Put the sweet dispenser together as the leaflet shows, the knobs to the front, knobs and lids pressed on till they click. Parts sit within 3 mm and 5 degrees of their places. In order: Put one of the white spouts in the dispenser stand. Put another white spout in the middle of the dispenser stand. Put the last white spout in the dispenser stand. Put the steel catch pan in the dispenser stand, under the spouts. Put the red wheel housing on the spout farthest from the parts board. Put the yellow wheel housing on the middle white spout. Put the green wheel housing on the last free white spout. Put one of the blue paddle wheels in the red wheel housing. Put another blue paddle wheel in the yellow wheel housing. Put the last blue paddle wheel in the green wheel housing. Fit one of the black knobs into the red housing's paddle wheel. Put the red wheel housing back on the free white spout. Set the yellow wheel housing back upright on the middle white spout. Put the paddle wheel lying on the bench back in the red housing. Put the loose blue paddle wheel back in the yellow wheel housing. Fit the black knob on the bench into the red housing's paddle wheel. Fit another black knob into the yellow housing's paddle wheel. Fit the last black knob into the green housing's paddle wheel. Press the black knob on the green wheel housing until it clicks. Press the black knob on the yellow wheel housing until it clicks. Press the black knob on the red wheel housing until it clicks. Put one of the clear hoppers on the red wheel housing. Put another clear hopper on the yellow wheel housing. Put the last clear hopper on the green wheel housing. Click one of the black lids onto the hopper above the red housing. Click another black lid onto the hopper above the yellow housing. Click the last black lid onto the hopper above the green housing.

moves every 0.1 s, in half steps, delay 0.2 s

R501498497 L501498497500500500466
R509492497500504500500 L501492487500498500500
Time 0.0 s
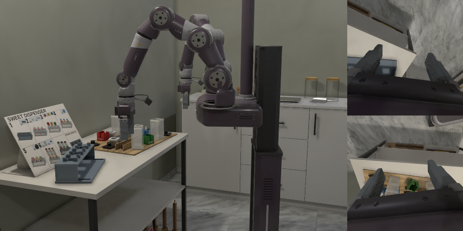C511 R517596799500600500489500401094e533482762 L453599637501600500488500401094e490483630

R519486495500510500500 L500480470500496500500
R534474489500520500500 L500466449500494500500
R548466486500528500500 L502452429500492500500
R558458483500532500500 L504442413500490500500
R559458480500534500500 L508440407500490500500
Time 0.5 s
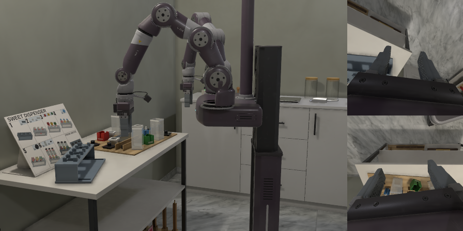C511 R523592797500600500476500403094e538478758 L453593627501600500492500400060e494479625

R557458477500536500500 L510438407498488501500
R555460475499536498500 L515440409498488501500
R554466474499536498500 L522440409497488499500
R554478472499536498500 L527440407497488499500
R551490471499536498500 L534454407497488499500
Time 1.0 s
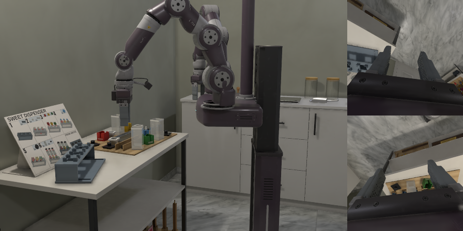C511 R538581792499600501446500416094e547470748 L456577604500600501502501400060e505471614

R548496469499538498500 L539474404499488498500
R546498468497536499500 L547490402499486498500
R543500467497536499500 L554498403497486499500
R543500465499536498500 L562500407497486499500
R540500464499536498500 L567500411497486499500
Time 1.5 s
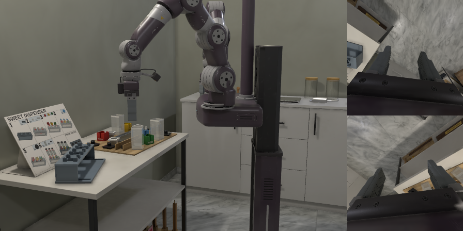C511 R550580784500600500421500438094e552468742 L467570579500600501514501401060e513468605

R538500465500536500500 L573500415497486499500
R534500466500534500500 L579500420497486499500
R527500469499528498500 L583500429497486499500
R519500476499522498500 L585498435497486499500
R512498487499514498500 L575498449499488498500
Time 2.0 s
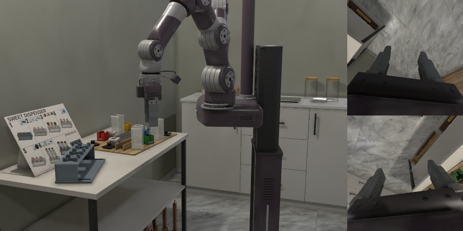C511 R559580775499600501406500465094e555466735 L486570558499600501526501404060e521468598

R504500494 L557500464499492498500
R500500500 L535500481497494497500
L514500493
L504500499499500498500
L500500500
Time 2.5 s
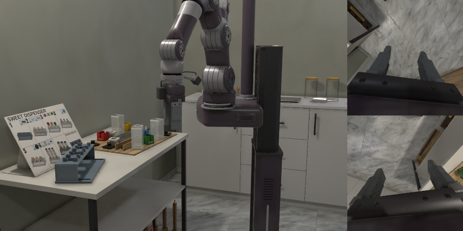C511 R561580773500600500404500471094e555466734 L499570549500600500533500406060e526468595

hold
hold
B501500497
B504499488
B508497475
B511495462
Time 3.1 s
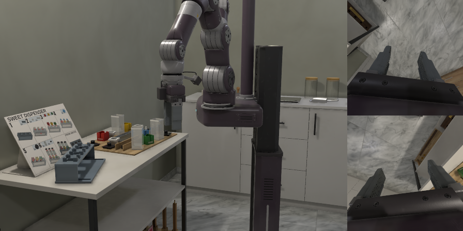C511 R561580773500600500404500471094e556466734 L498570550500600500532500405060e524468595

B515493451
B518492442
B520491435
B522490427
B523489422
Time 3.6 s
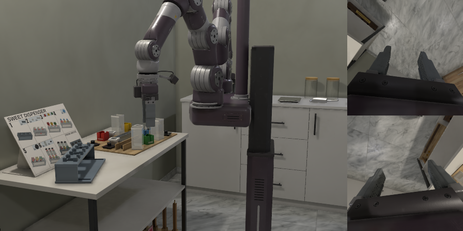C511 R572580776500600500401500488094e561466739 L472570566500600500516500401060e504468608

B524489420
B524489420
B522490424
B521490429
B519491436
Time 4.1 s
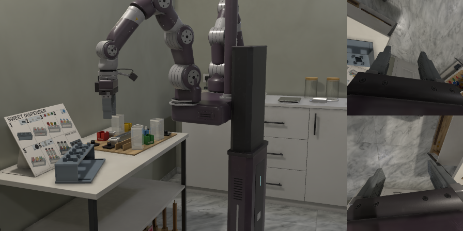C511 R591580777500600500401500516094e570466745 L436571604500600500488500401060e479468635

B517493443
B514494452
B511495465
B507497477
B503499490
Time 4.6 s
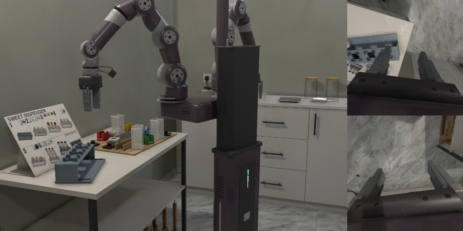C511 R605580774500600500407500536094e577466747 L417570637500600500467500406060e467468657

hold
hold
hold
hold
hold
